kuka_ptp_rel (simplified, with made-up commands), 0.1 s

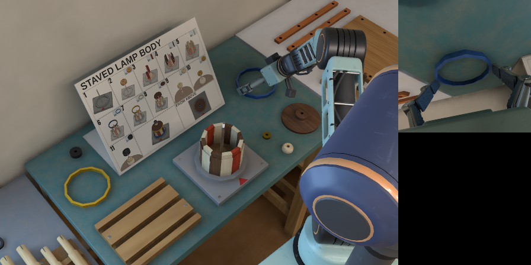R joints 43 65 4 77 64 24 -101, 639 -373 811, 59 2 -81, -4 100 0, 138. Torso joints 394. Base. Camera -162 518 2028, 48 -39 -78, -62 -78 1

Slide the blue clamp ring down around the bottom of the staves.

PTP_REL {A1 -0.14, A2 0.05, A3 -0.17, A4 -0.13, A5 -0.15, A6 0.17, A7 0.28}
GRIP(122.7)
